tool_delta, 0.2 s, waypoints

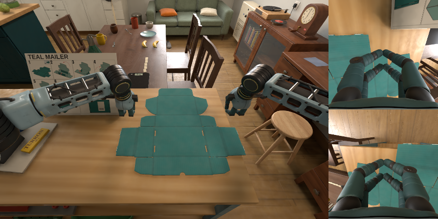R 293 478 447, 5 95 32, 2 32 -95, 0, tips 19 -5 130, 19 8 131, -19 7 130, -19 -7 130. L -155 481 446, -6 95 32, 1 -32 95, 0, tips 19 5 131, 19 -8 131, -19 -7 130, -19 7 130. Base. Head 0 47. Camera 595, 0 73 68, 100 0 0

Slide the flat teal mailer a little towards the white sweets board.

R492507564507500499500t500502500i500497498m500496499r500504499 L495492562493500500500t500498499i500503499m500503499r500497499
